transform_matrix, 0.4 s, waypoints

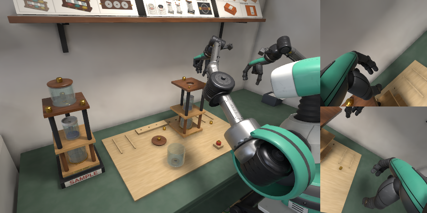R 436 -249 351, 0 0 -100, 98 -17 0, 64, tips 15 7 125, 24 86 125, 7 87 125, -10 40 66, -22 39 59. L 667 -107 350, 8 -1 -100, -97 21 -8, 32, tips 15 -24 124, 24 -70 125, 6 -71 125, -10 -40 66, -21 -39 59. Base. Camera -79 665 660, 74 -48 -46, -54 -84 2
right matrix: 0.173 0.985 -0.002 0.436 0.985 -0.173 -0.003 -0.249 -0.003 -0.001 -1.000 0.351; gripper: 0.064; thumb: 0.015 0.007 0.125; index: 0.024 0.086 0.125; middle: 0.007 0.087 0.125; ring: -0.010 0.040 0.066; little: -0.022 0.039 0.059
left matrix: -0.211 -0.974 0.080 0.667 -0.977 0.211 -0.013 -0.107 -0.004 -0.081 -0.997 0.350; gripper: 0.032; thumb: 0.015 -0.024 0.124; index: 0.024 -0.070 0.125; middle: 0.006 -0.071 0.125; ring: -0.010 -0.040 0.066; little: -0.021 -0.039 0.059
base: 0.000 0.000 0.000

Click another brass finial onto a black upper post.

right matrix: 0.173 0.985 -0.002 0.436 0.985 -0.173 -0.003 -0.249 -0.003 -0.002 -1.000 0.351; thumb: 0.015 0.008 0.125; middle: 0.007 0.086 0.125; little: -0.021 0.039 0.058
left matrix: -0.087 -0.994 0.063 0.664 -0.996 0.087 -0.007 -0.144 0.002 -0.063 -0.998 0.199; thumb: 0.015 -0.023 0.124; ring: -0.010 -0.041 0.065; little: -0.022 -0.040 0.059
